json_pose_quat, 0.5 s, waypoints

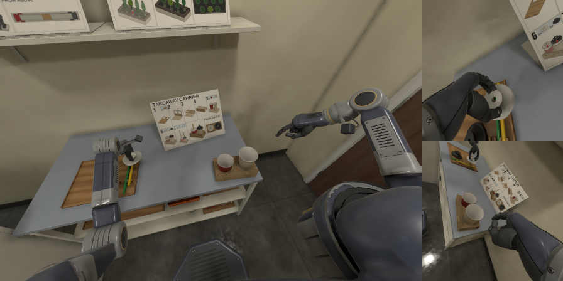R 409 -451 283, 0 0 -100, 72 69 0, 0, tips 33 78 95, 29 110 122, 6 40 64, -10 37 59, -22 37 55. L 625 283 117, 1 0 -100, -96 -27 -1, 39, tips 15 -20 124, 24 -73 125, 7 -74 125, -10 -42 57, -22 -41 51. Base. Camera 110 -20 719, 64 -16 -75, -24 -97 0
{"right": {"position": [0.409, -0.451, 0.283], "rotation": [0.001, -0.392, -0.920, 0.001], "gripper": 0.000, "thumb": [0.033, 0.078, 0.095], "index": [0.029, 0.110, 0.122], "middle": [0.006, 0.040, 0.064], "ring": [-0.010, 0.037, 0.059], "little": [-0.022, 0.037, 0.055]}, "left": {"position": [0.625, 0.283, 0.117], "rotation": [0.002, -0.796, 0.606, -0.002], "gripper": 0.039, "thumb": [0.015, -0.020, 0.124], "index": [0.024, -0.073, 0.125], "middle": [0.007, -0.074, 0.125], "ring": [-0.010, -0.042, 0.057], "little": [-0.022, -0.041, 0.051]}, "base": [0.000, 0.000, 0.000]}

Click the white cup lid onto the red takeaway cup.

{"right": {"position": [0.410, -0.451, 0.283], "rotation": [-0.001, -0.385, -0.923, -0.001], "index": [0.029, 0.109, 0.121], "ring": [-0.010, 0.037, 0.058]}, "left": {"position": [0.586, 0.168, 0.137], "rotation": [-0.002, -0.793, 0.610, 0.002], "gripper": 0.024, "thumb": [0.016, -0.026, 0.123], "index": [0.023, -0.070, 0.124], "middle": [0.007, -0.072, 0.125], "ring": [-0.010, -0.043, 0.057], "little": [-0.021, -0.041, 0.052]}}
